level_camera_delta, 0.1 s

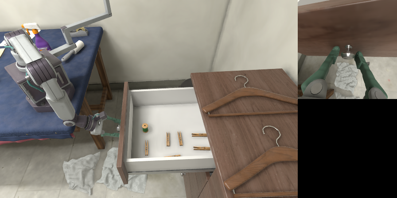R -166 700 466, 78 60 17, -7 35 -93, 44. Camera 751, -3 74 68, 100 4 0

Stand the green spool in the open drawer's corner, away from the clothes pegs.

R498497500500500500516
